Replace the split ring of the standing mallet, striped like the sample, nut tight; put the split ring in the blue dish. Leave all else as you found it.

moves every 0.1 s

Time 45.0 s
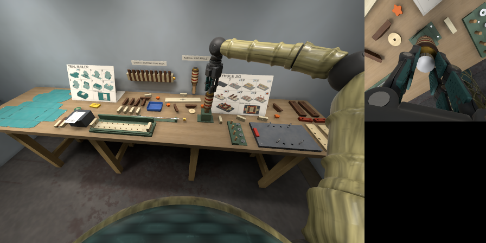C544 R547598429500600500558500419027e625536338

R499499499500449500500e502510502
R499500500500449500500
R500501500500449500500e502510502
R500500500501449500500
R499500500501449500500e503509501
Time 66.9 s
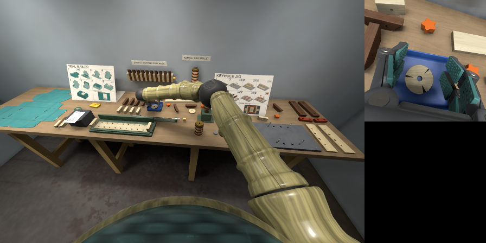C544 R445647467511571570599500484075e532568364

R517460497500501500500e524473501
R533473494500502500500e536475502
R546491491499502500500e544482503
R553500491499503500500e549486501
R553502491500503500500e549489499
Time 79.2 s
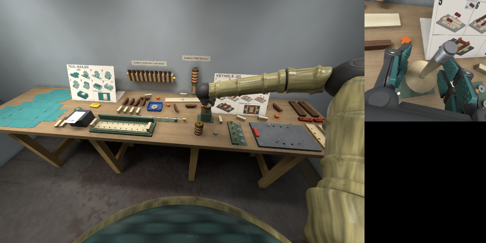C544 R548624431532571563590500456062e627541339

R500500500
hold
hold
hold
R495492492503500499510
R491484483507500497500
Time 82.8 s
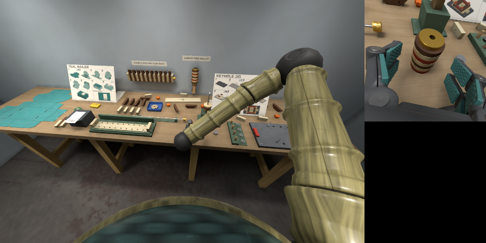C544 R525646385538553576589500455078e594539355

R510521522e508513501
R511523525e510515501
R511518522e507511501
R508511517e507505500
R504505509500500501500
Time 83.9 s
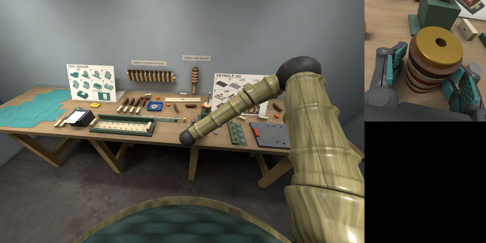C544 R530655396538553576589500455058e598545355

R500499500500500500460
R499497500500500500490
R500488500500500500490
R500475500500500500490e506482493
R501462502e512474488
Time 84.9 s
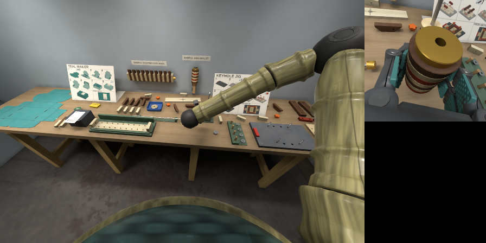C544 R532626399538553576589500455054e607523343

R505447510e514469476
R505448510e513473477
R507449515501500499500e514477478
R510455522e513483481
R515467533502500499500e512492487
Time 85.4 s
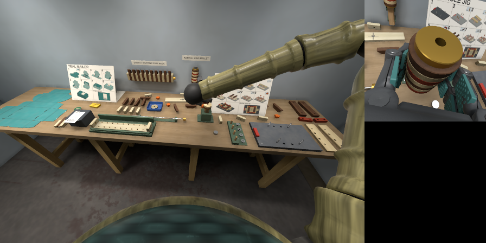C544 R536595408538553576589500455054e615509331

R519480541e510500494
R520492543502500499500e508506499
R519499540503500499500e505509503
R513507527
R507511514
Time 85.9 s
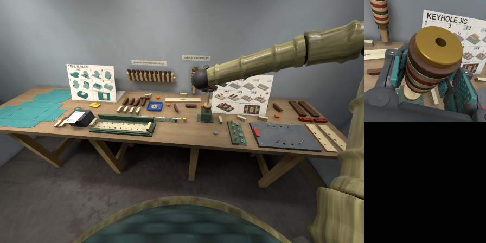C544 R546591428539550577589500455054e618512330

R502509505
R500504501
hold
hold
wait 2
R499502499
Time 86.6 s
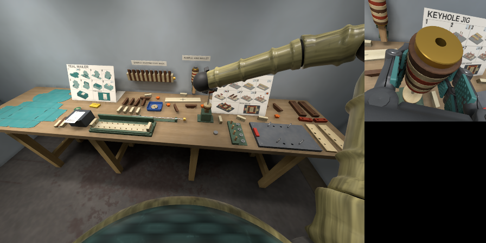C544 R547594430539550578589500455054e618513331

R499504499
R499505500
R500505500
hold
R499500499
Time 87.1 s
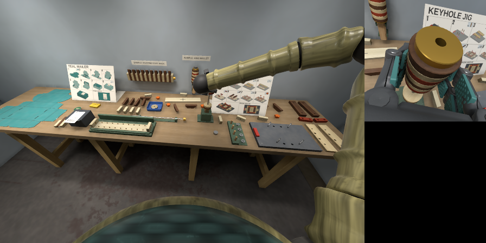C544 R547597430539550578589500455054e618514332

hold
hold
R499503499e502505502
R499507498
R500510499
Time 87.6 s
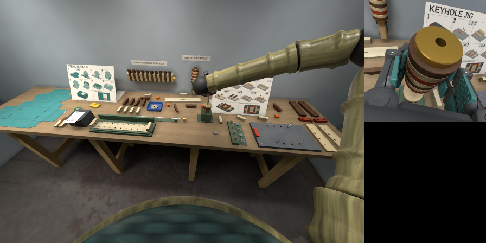C544 R546599429539550578589500455054e618515333

R500509499
R499505499
hold
hold
R500503500
R500508500
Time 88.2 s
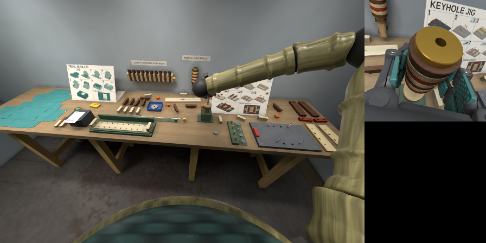C544 R547602429539550578589500455054e617517334

R499511500
R499511500e500508504
R500510500499500500500
R500511500
R500510500499500501500
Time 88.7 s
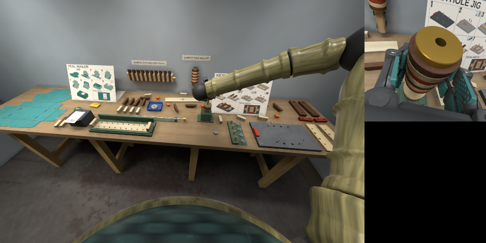C544 R547607430539550577589500455054e616520336

R499511499498499501500
R500510500
R500510500499500501500e501508504
R499510500e501509504
R500511499
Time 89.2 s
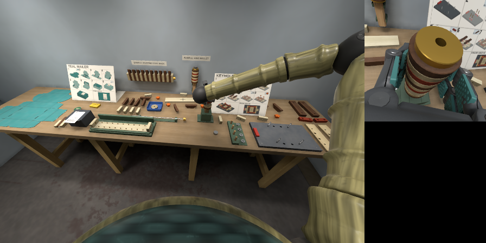C544 R547613430538553576590500455054e617523338

R500510499
R499510499
R499511500499500500500
R499510500
R500505499
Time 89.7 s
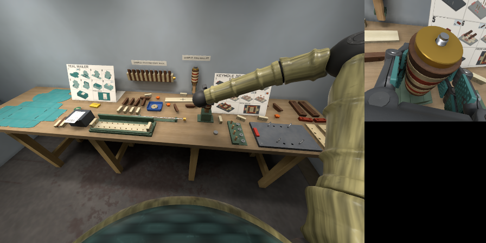C544 R547620430538553576590500456054e615525340

R500501499
hold
hold
R499501500500500500518
Re502504501
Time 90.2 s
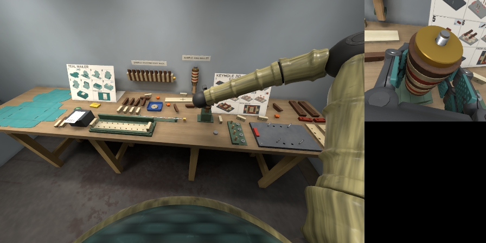C544 R547620430538553576590500456060e615526340

hold
hold
R497498493500500500512
R491496480
R484494467e496492499
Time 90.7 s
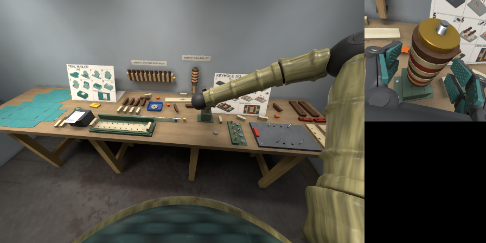C544 R544620424537553576590500456084e615525340

R480493458499500500500e494492499
R484496457495500502476e500493496
R494502463489500505500e513496490
R504507472485501507500e522500487
R511511481483501508500e526504485
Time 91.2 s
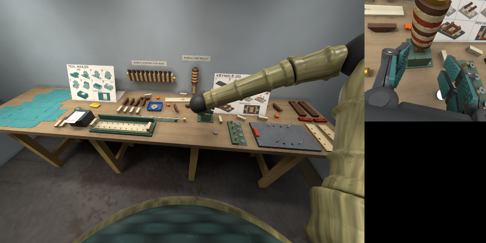C544 R539620406534565568590500456060e619523336

R513512487483500508500e528507484
R514511490483500508500e527509485
R515511490483500508500e527510485
R515511490483500508500e525511486
R515511491483500508500e523512487
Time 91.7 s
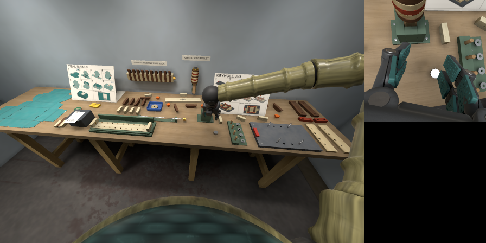C544 R547626400522587544590500455060e634527328

R514511491483500508500e521513488
R514511490483500508500e520515489
R515511490483500508500
R515514491484500508500
R514519490484500508500
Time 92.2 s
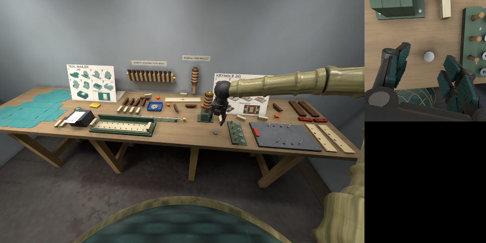C544 R556634394506599512590500456060e644535322

R511523492486500507500
R506527495491500504500e505520503
R502522498496500502500
R500510499
R500501499
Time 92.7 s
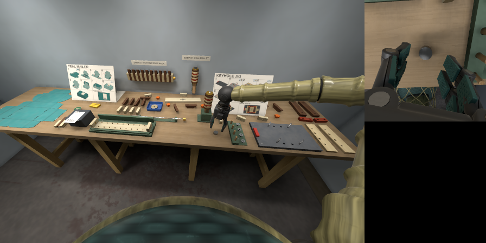C544 R558644392500600500590500456060e647543322

hold
hold
R500515500500500500486
R500529500
R500532500e497515508
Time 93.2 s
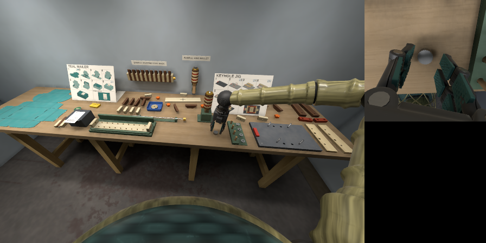C544 R559652392500600500590500456046e646545324

R499526500e497513507
R499515499e498507504
hold
hold
R500499500
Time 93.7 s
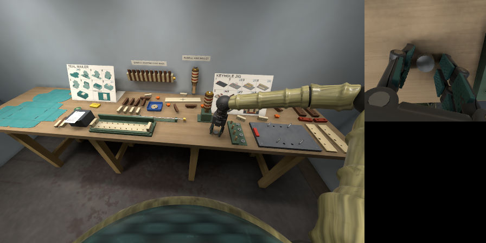C544 R559657392500600500590500456046e645549326

hold
R500500500500500500460
R499500500500500500460
R499500500500500500460
R500499500500500500470
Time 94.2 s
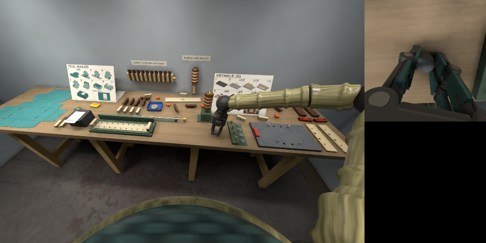C544 R559658392500600500590500456027e645549326

R500500500
hold
R499492499
R499480500
R499466502500496500500e501486494
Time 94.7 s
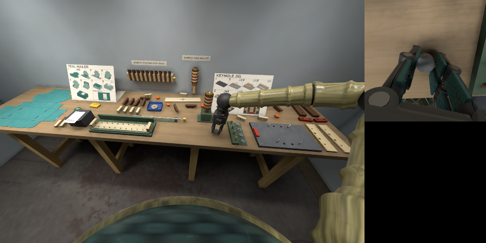C544 R559652392500600500590500456027e646547325

R497456505500490499500e502485493
R497451508500486499500e500484494
R496450510500484500500e498482495
R496451509499483500500e497483496
R496451508500483500500e496484497
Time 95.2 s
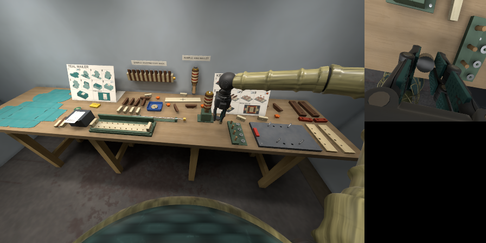C544 R557625396500600500599500483027e646538322

R496451510500484500500e496484497
R496451511500484499500e493485500
R493454515500484499500
R491458522500485500500
R488465531500488500500
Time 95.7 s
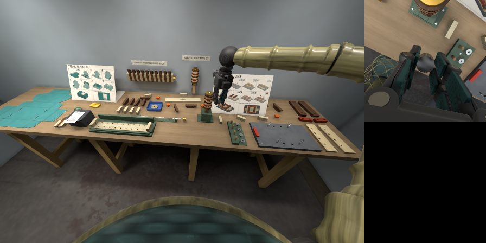C544 R554600406500600500599500513027e641529322

R485475538500492500500e473493521
R485485538500495500500e473498522
R488493532501497500500e477500519
R492498520
hold
